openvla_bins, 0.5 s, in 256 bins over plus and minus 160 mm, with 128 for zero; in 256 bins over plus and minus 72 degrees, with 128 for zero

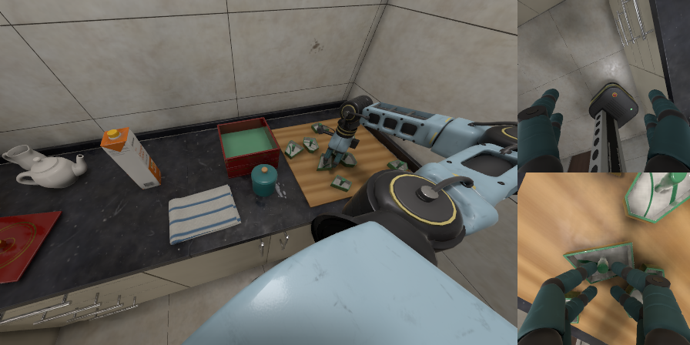R 288 -49 682, 0 63 78, 55 -65 52, 17, tips 18 -16 131, 19 17 131, -19 17 131, -19 -17 131. L -464 344 184, 0 62 78, 14 -78 61, 112, tips 19 66 131, 19 -66 131, -19 -66 131, -19 66 131. Base. Head -40 52. Camera 1299, 0 -62 -78

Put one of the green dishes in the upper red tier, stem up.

128 128 128 128 128 128 0 128 136 125 128 117 124 128 116 124 128 140 124 128 128 128 128 128 128 255 128 128 128 128 128 128 128 128 128 128 128 128 128 128 128 128 128
